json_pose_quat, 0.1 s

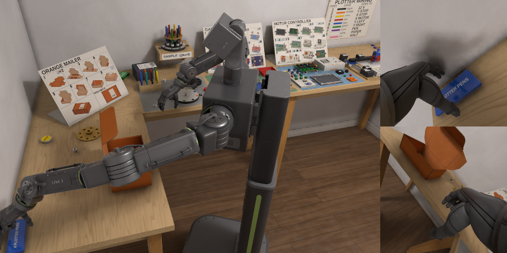R 373 -234 953, 9 11 -99, 67 73 14, 60, tips 13 3 104, 18 75 105, 3 76 105, -10 76 102, -23 77 91. L 658 528 899, 5 4 -100, -83 -56 -6, 78, tips 12 6 105, 20 -85 105, 5 -84 105, -8 -33 55, -18 -33 50. Base. Camera -58 1020 1769, 20 -79 -57, -97 -25 1
{"right": {"position": [0.373, -0.234, 0.953], "rotation": [0.023, 0.360, 0.930, 0.066], "gripper": 0.060, "thumb": [0.013, 0.003, 0.104], "index": [0.018, 0.075, 0.105], "middle": [0.003, 0.076, 0.105], "ring": [-0.010, 0.076, 0.102], "little": [-0.023, 0.077, 0.091]}, "left": {"position": [0.658, 0.528, 0.899], "rotation": [0.029, -0.883, 0.468, -0.015], "gripper": 0.078, "thumb": [0.012, 0.006, 0.105], "index": [0.020, -0.085, 0.105], "middle": [0.005, -0.084, 0.105], "ring": [-0.008, -0.033, 0.055], "little": [-0.018, -0.033, 0.050]}, "base": [0.000, 0.000, 0.000]}

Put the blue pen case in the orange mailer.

{"left": {"position": [0.658, 0.531, 0.873], "thumb": [0.012, 0.006, 0.104], "middle": [0.005, -0.085, 0.105], "ring": [-0.008, -0.033, 0.056]}}
